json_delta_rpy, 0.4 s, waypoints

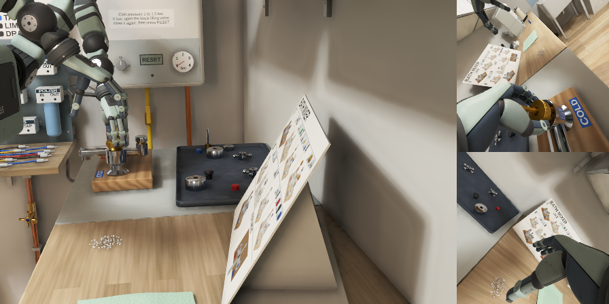R 402 -210 248, 0 0 -100, 100 0 0, 81, tips 13 -10 103, 18 89 104, 3 90 105, -11 90 102. L 360 83 119, 3 1 -100, -50 86 -1, 36, tips 13 -15 105, 20 -63 105, 5 -64 105, -9 -34 53. Base. Camera 663 -1212 433, -1 97 -26, 100 0 -2

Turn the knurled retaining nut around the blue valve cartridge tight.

{"right": {"position": {"x": 0.3, "y": 0.2, "z": 0.0}}, "left": {"position": {"x": 0.8, "y": -0.2, "z": 0.1}, "rotation": {"roll": 0.8, "pitch": 0.7, "yaw": -31.9}, "grip": 0.27, "thumb": {"thumb_x": 1.7, "thumb_y": -17.4, "thumb_z": -3.9}, "index": {"index_x": -0.9, "index_y": 8.7, "index_z": -1.9}, "middle": {"middle_x": -0.1, "middle_y": 8.8, "middle_z": -2.8}, "ring": {"ring_x": 0.0, "ring_y": 0.0, "ring_z": -1.6}}}
